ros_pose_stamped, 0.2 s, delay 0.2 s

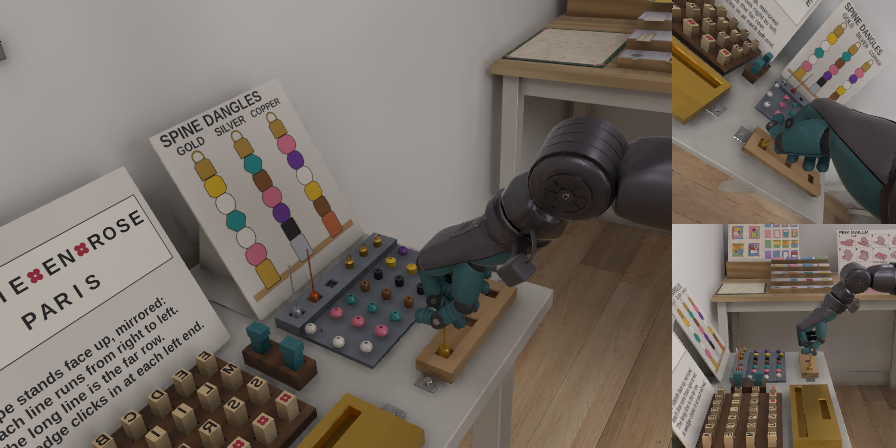R 593 294 854, 1 -4 -100, 93 37 -1, 0, tips 45 70 96, 20 40 112, 6 31 96, -8 27 80, -18 28 68. Base. Camera 186 635 1300, 76 -39 -51, -51 -85 -11
pose: {position: {x: 0.5929, y: 0.2943, z: 0.8537}, orientation: {x: 0.560, y: 0.829, z: -0.013, w: 0.015}}
gripper: {position: 0.0000}
thumb: {thumb_x: 0.0454, thumb_y: 0.0701, thumb_z: 0.0961}
index: {index_x: 0.0202, index_y: 0.0396, index_z: 0.1122}
middle: {middle_x: 0.0060, middle_y: 0.0315, middle_z: 0.0957}
ring: {ring_x: -0.0081, ring_y: 0.0265, ring_z: 0.0797}
little: {little_x: -0.0181, little_y: 0.0281, little_z: 0.0680}
base: {forward: 0.0000, left: 0.0000, turn_left: 0.000}

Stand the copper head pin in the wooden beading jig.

pose: {position: {x: 0.5940, y: 0.2906, z: 0.8686}, orientation: {x: 0.560, y: 0.829, z: -0.013, w: 0.015}}
gripper: {position: 0.0002}
thumb: {thumb_x: 0.0451, thumb_y: 0.0715, thumb_z: 0.0945}
index: {index_x: 0.0201, index_y: 0.0399, index_z: 0.1118}
middle: {middle_x: 0.0060, middle_y: 0.0315, middle_z: 0.0953}
ring: {ring_x: -0.0081, ring_y: 0.0265, ring_z: 0.0795}
little: {little_x: -0.0182, little_y: 0.0280, little_z: 0.0680}
base: {forward: 0.0000, left: -0.0001, turn_left: 0.000}
